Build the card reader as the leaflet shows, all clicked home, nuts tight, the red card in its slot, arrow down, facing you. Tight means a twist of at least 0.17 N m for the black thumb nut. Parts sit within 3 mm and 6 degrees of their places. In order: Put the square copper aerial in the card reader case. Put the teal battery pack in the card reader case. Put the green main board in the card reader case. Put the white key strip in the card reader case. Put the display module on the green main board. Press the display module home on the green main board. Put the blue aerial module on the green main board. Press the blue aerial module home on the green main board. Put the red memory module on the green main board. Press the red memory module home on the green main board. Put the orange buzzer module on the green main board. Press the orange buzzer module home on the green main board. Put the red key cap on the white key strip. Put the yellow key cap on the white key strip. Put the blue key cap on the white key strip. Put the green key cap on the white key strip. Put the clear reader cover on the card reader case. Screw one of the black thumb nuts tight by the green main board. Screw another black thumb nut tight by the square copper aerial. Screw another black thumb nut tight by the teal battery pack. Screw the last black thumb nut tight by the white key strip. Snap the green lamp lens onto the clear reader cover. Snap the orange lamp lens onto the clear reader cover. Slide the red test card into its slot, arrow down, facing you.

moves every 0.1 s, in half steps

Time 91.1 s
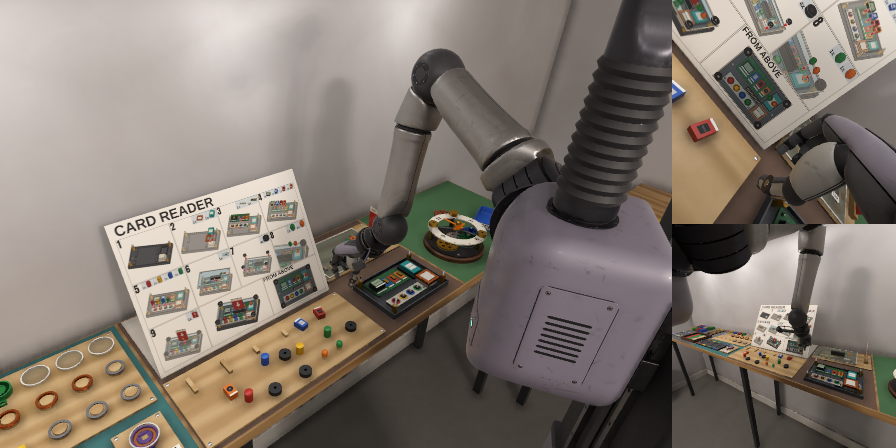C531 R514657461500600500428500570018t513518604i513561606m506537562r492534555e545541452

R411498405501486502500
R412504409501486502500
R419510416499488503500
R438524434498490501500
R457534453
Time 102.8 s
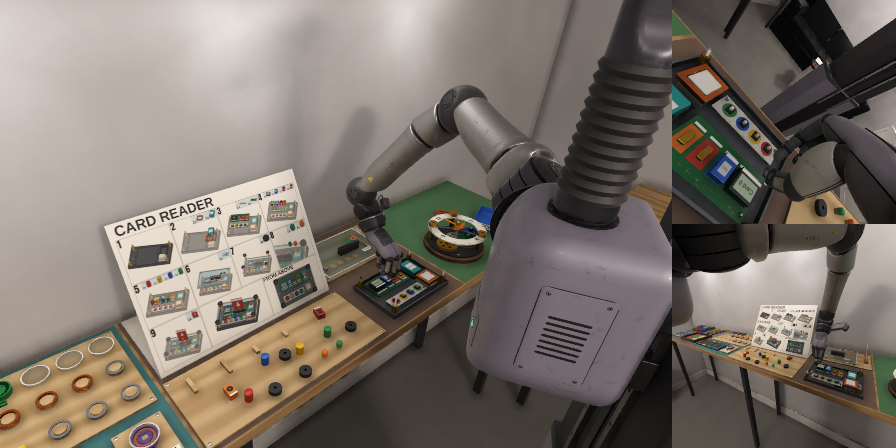C531 R538658468499600500565500424007t513526603i513553604m505537561r492534554e563558463

R402484442499514498500
R396498442500514500500m500500501r500500501e438514485
R395500440500514500500t500498500e442520484
R397500440500514500500e448528484
R400500441500514500500e447532482
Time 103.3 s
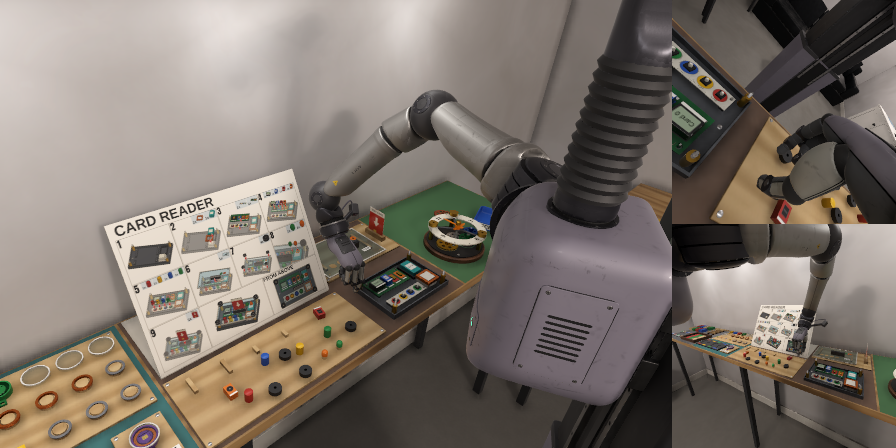C531 R515657455501600500556500417018t513518604i513561605m505537562r492534555e550560460

R403506444499514503500e451536481
R419516453499512503500e458542482
R444530464
R468532479500504500500
Re494530496
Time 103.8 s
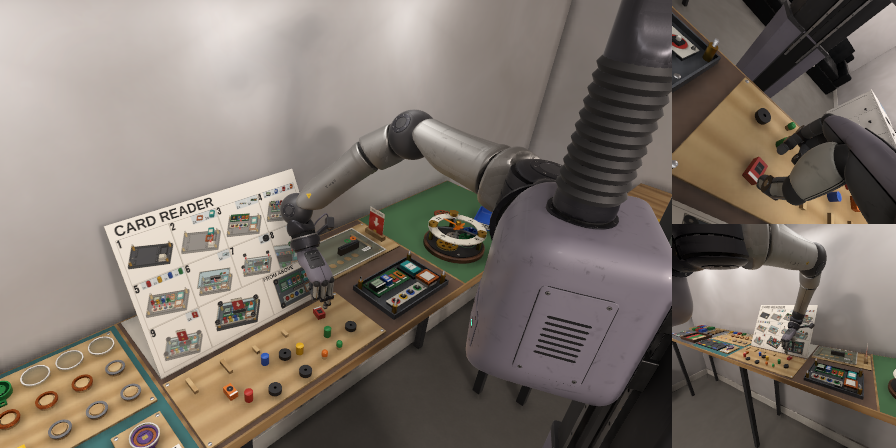C531 R501662448501600500551499414018t513518604i513561605m505537562r492534555e540568456

R496508495
hold
hold
hold
R501510497501502502500
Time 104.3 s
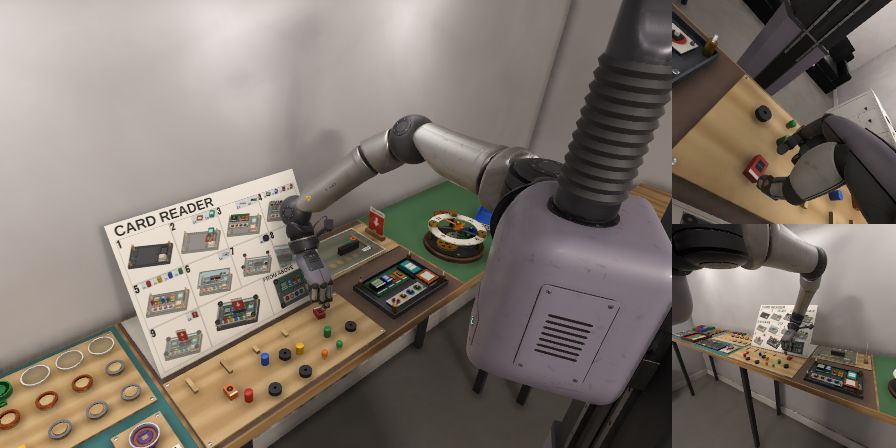C531 R501663447500600500551500414018t513518604i513561605m505537562r492534555e541571456

R501520497
R504530499
R501530497500502500500
R501528497
R499522498
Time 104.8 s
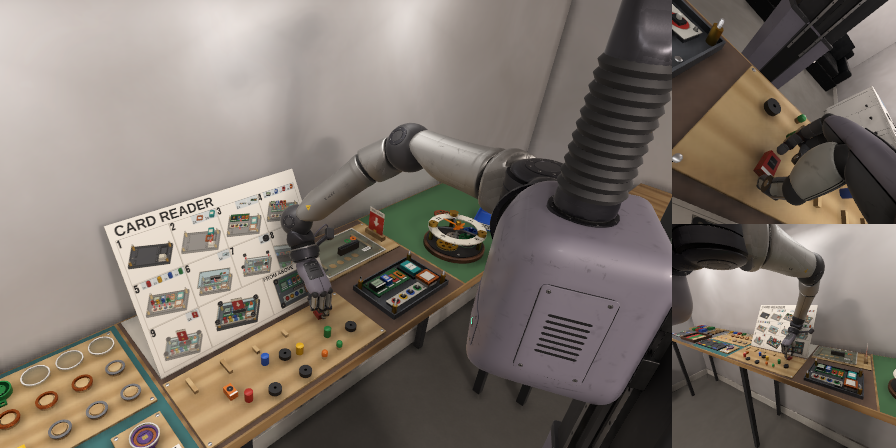C531 R501668447500600500549500413018t513518604i513561605m505537562r492534555e539574455

hold
hold
R501500497
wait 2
Rt500505500i500495500
hold
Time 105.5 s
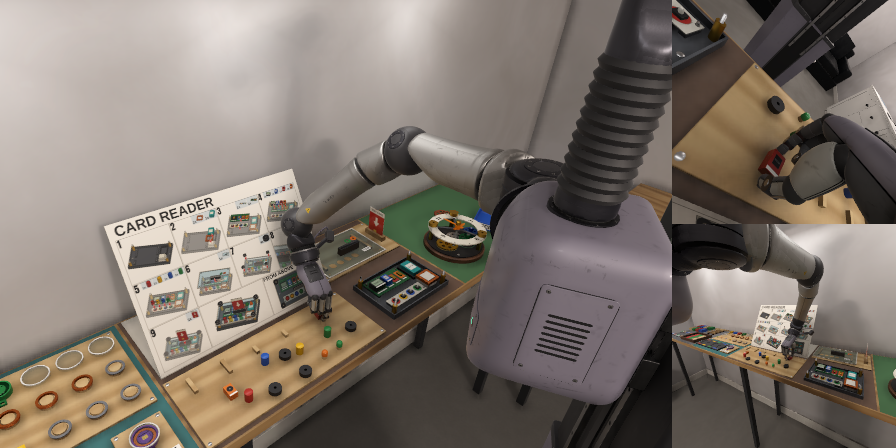C531 R501670447500600500549500413015t513520604i513559605m505537562r492534555e539576454

Rt500505500i500495500
Rt499500500i500498500
Rt500505499i501493499m500500499
Rt501511497i502488497m500500497r500500498
Rt502516495i502484495
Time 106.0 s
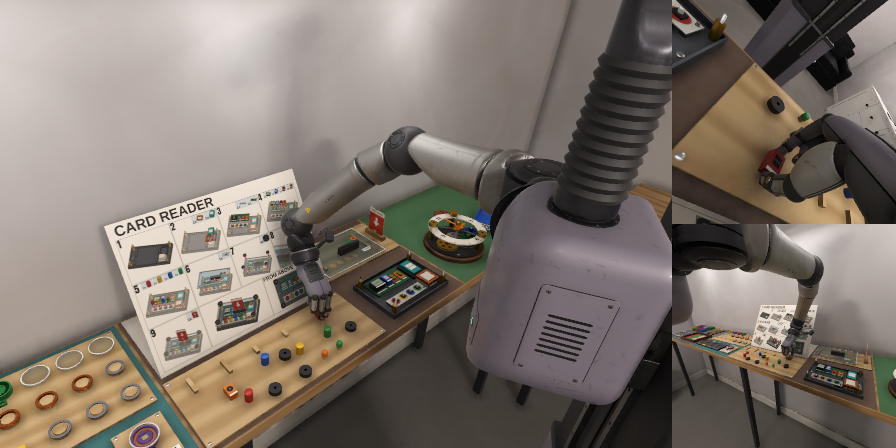C531 R501670447500600500549500413012t513522604i513556606m505537561r492534554e539576454

Rm500500497r500500497
R501490497t501516496i502484495m500500497
R501474497r500500498
R504456501502490499500m500500497r500500498
R508444506502472499500r500500498
